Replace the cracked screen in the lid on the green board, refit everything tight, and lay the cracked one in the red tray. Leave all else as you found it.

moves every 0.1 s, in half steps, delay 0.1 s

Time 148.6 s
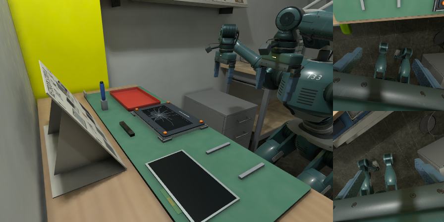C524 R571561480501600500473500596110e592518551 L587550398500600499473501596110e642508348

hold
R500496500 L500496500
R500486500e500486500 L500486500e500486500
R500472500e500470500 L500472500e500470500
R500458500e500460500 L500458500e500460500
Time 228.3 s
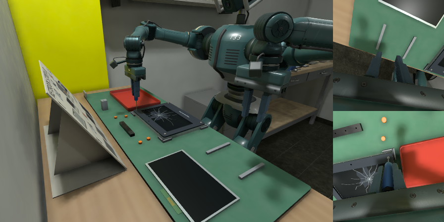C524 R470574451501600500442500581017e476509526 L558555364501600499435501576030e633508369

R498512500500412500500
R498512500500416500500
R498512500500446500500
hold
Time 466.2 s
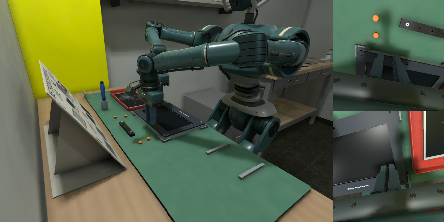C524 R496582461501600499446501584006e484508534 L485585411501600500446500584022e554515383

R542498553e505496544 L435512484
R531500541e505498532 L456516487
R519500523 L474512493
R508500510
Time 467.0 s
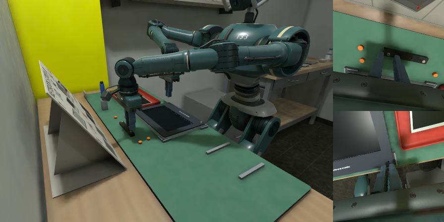C524 R506582475501600500446501584006e485507545 L470588407500600499446501584022e544522399

R500502498 L500502500
R500514498 L500512500
R498528500 L500524500
R498534500 L500524502
R500532500 L500516500
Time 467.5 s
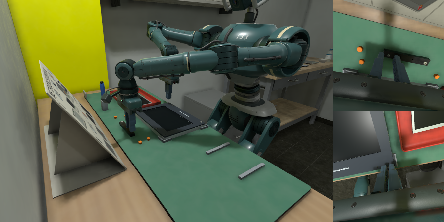C524 R506585474501600500446501584006e485508544 L470590407500600499446501584022e544523399

R500524500
R500514500 L500502500
R500506500
hold
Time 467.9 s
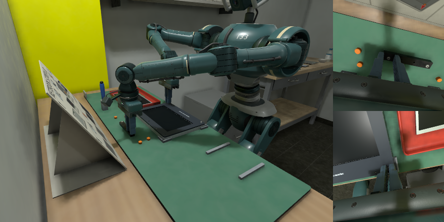C524 R506590474501600500446501584006e484511543 L470592407500600499446501584022e544524399

hold
hold
R500502500
R500504500500500500516 L500500500500500500478
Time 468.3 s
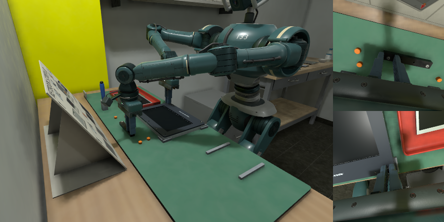C524 R506591474501600500446501584006e484511543 L470592407500600499446501584022e544524399

hold
hold
hold
hold
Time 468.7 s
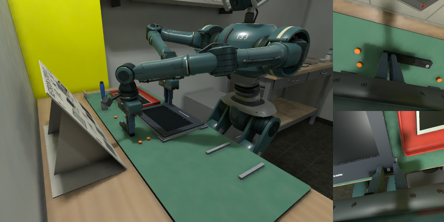C524 R506591474501600500446501584022e484511543 L470592407500600499446501584006e544524399

hold
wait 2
R500492500 L500486500
R498482498 L502472498
R490474488 L512464498
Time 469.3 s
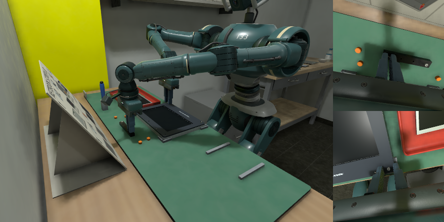C524 R506589474501600500446501584022e485511543 L470589407500600499446501584006e544523399

R477472475 L528466495
R459478457 L550472490
R442486442e496492454 L572480486
R434496430e496498442 L583488483e561466422
